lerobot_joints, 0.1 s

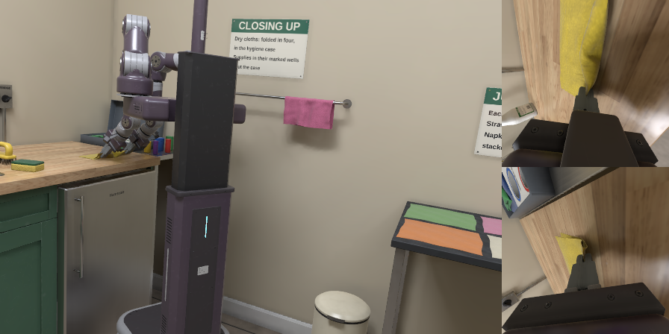R joints -28 71 9 101 0 -45 -90, 496 44 937, 61 32 -73, -64 -34 -69, 3. L joints -19 25 92 63 -133 42 88, 416 186 935, 60 32 -73, -65 -33 -68, 3. Torso joints 904. Base. Camera -1432 775 1270, 78 -61 -18, -60 -80 9
{"right_j1.pos": -28.2, "right_j2.pos": 71.0, "right_j3.pos": 9.4, "right_j4.pos": 101.2, "right_j5.pos": 0.1, "right_j6.pos": -45.3, "right_j7.pos": -89.9, "right_grip.pos": 3, "left_j1.pos": -18.6, "left_j2.pos": 24.8, "left_j3.pos": 91.7, "left_j4.pos": 62.6, "left_j5.pos": -132.7, "left_j6.pos": 42.3, "left_j7.pos": 88.3, "left_grip.pos": 3, "t1.pos": 904.3, "forward.pos": 0.0, "left.pos": 0.0, "turn_left.pos": 0.0}

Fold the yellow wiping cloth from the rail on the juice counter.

{"right_j1.pos": -28.3, "right_j2.pos": 71.7, "right_j3.pos": 10.3, "right_j4.pos": 101.6, "right_j5.pos": 0.0, "right_j6.pos": -47.5, "right_j7.pos": -89.6, "right_grip.pos": 4, "left_j1.pos": -19.7, "left_j2.pos": 26.4, "left_j3.pos": 91.3, "left_j4.pos": 62.9, "left_j5.pos": -132.8, "left_j6.pos": 43.5, "left_j7.pos": 90.0, "left_grip.pos": 4, "t1.pos": 902.9, "forward.pos": 0.0, "left.pos": 0.0, "turn_left.pos": 0.0}
